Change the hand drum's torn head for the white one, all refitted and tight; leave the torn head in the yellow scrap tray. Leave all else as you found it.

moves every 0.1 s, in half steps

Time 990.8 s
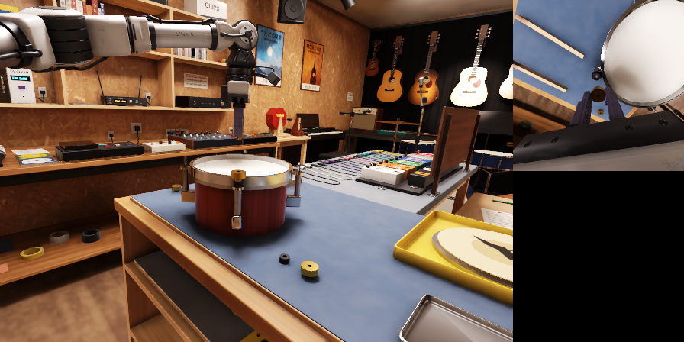C514 R491522427499600500500500400026e413476381

R533500500e532504494
R510500501
hold
hold
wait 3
R500516500500504500500
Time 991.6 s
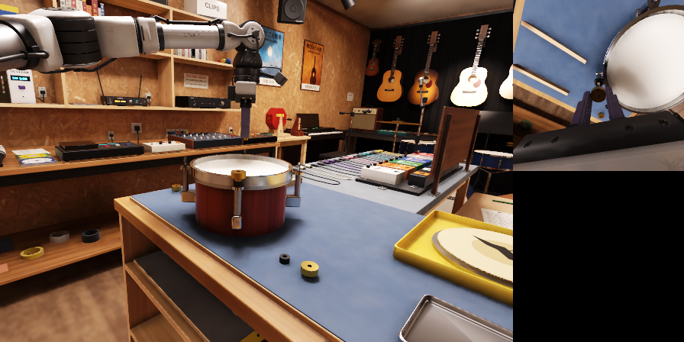C514 R494522427500600500501500400026e418476380

R500532500500508500500
R500534500499506499500
R500526500
R500518500500502500500
R500514500
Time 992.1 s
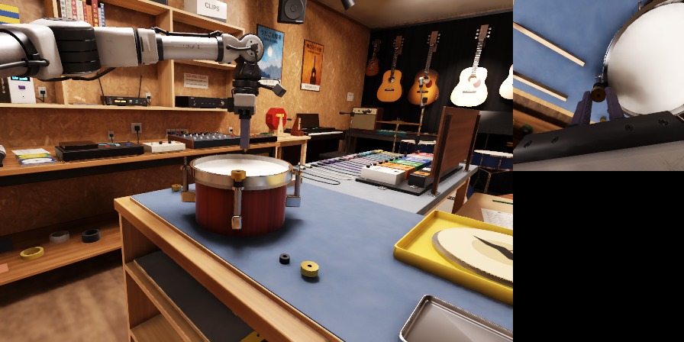C514 R494529427500600500496500400026e416480382

R500508500
hold
hold
R500506500
R500512500500508500500
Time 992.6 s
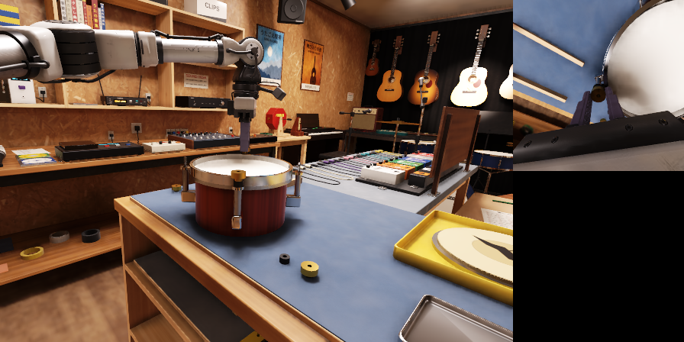C514 R494531427500600500495500400026e416481382

R500510500500550500500e497502500
R500508500501594501500e497504500
R500508500501616501500e500510503
R500508500501620501500e502512504
R500508500501622501500e500512503
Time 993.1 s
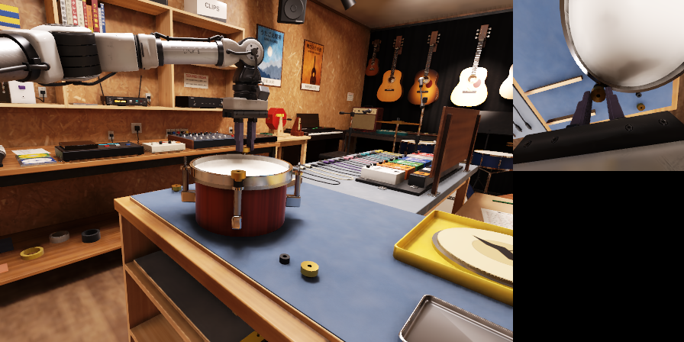C514 R494531427500600500425500433025e416482383

R500506500500622500500e497512503
R499506499500620500500
R499506499501620501500e497510503
R499506499501622501500
R499506499500622500500e500506503
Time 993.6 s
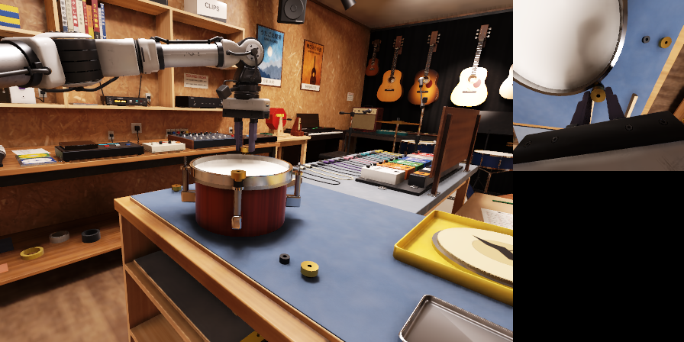C514 R494531427500600501413500549025e416485383

R499506499499622501500
R497506497501622501500
R496506499501620501500e497506503
R497506500501620501500
R499506501501622501500e503506503
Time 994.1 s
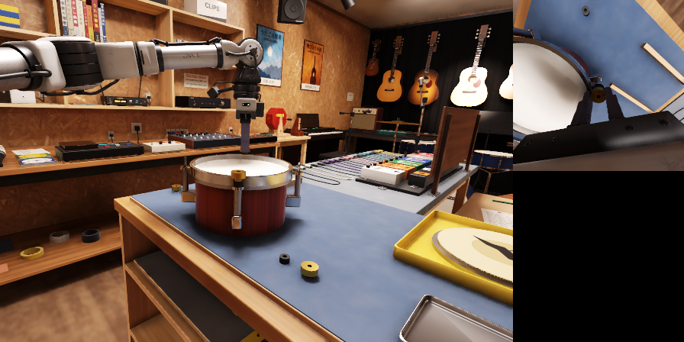C514 R494531427501600500506500600024e416486384

R499506501501622501500
R500506500501620501500e500504500
R500506500501620501500
R500504500503622500500e499504501
R499504501503622500500
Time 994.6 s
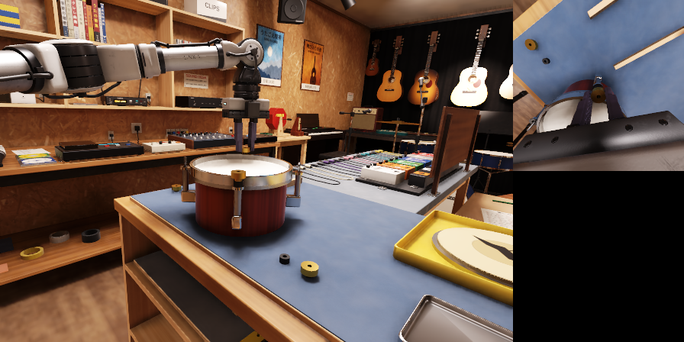C514 R494531427500600499588500548024e416488384

R499504501503622500500e496504502
R500504500503612500500
R499504499501570499500
R499504499500528500500
hold
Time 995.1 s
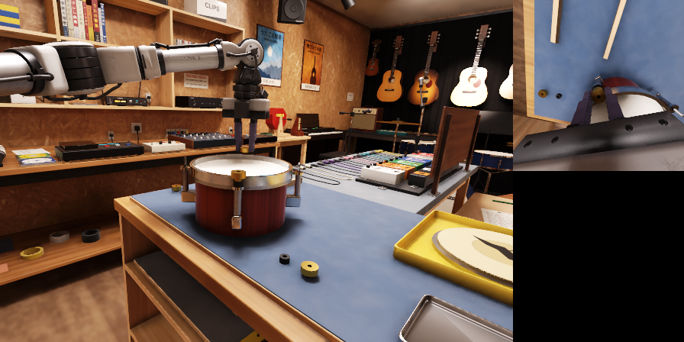C514 R494531427500600500596500473024e416489384

hold
R497504500500500500511
hold
hold
R500502500
R501500499500492500500
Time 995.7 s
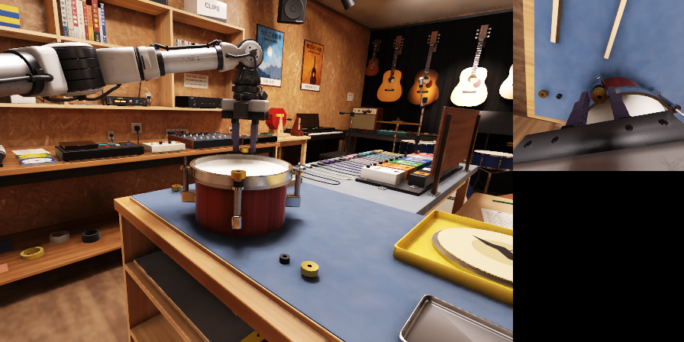C514 R494532427500600500596500473035e416489384

R501500499500452500500e503494500
R500500500499410499500
R500498500499390499500e500494500
R500500500497386500500
R500500500499386501500e500494497
